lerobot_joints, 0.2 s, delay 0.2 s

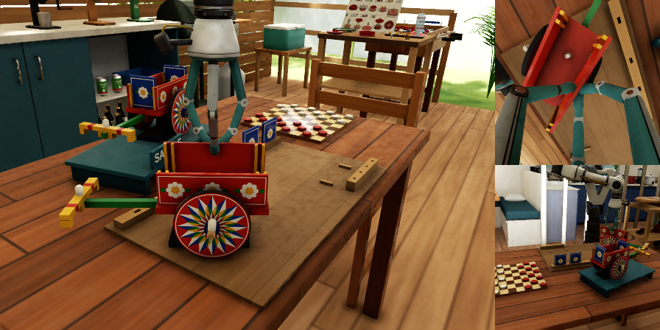R joints 102 37 -106 98 -83 79 -71, 505 -89 162, -2 2 -100, 64 -77 -3, 2, tips 0 -9 199, 4 5 197, -4 5 198. Torso joints 335. Base. Camera 75 372 410, 56 -72 -41, -78 -62 2
{"j1.pos": 102.4, "j2.pos": 37.1, "j3.pos": -106.0, "j4.pos": 98.1, "j5.pos": -82.6, "j6.pos": 78.5, "j7.pos": -70.8, "grip.pos": 1, "thumb_x.pos": 0.0, "thumb_y.pos": -8.9, "thumb_z.pos": 198.8, "index_x.pos": 4.1, "index_y.pos": 4.7, "index_z.pos": 197.4, "middle_x.pos": -4.3, "middle_y.pos": 4.7, "middle_z.pos": 198.0, "t1.pos": 334.7, "forward.pos": 0.0, "left.pos": 0.0, "turn_left.pos": 0.0}

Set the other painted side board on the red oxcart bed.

{"j1.pos": 101.5, "j2.pos": 37.6, "j3.pos": -106.1, "j4.pos": 98.1, "j5.pos": -83.3, "j6.pos": 77.4, "j7.pos": -71.2, "grip.pos": 5, "thumb_x.pos": 0.0, "thumb_y.pos": 7.0, "thumb_z.pos": 192.9, "index_x.pos": -10.5, "index_y.pos": -5.9, "index_z.pos": 190.4, "middle_x.pos": 10.8, "middle_y.pos": -7.2, "middle_z.pos": 190.0, "t1.pos": 334.7, "forward.pos": 0.0, "left.pos": 0.1, "turn_left.pos": 0.0}
